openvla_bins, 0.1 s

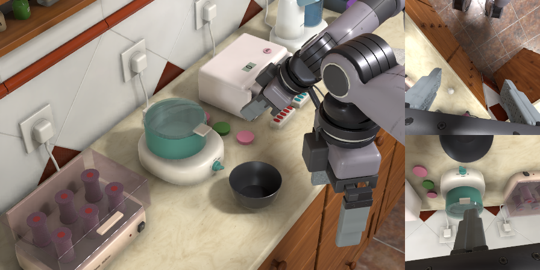R 93 -46 1239, -54 44 72, -41 61 -68, 0. L 167 88 797, 2 75 66, 15 65 -75, 94. Camera 1003, -2 -75 -66

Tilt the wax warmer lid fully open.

121 134 141 135 129 141 0 128 128 128 128 128 128 255
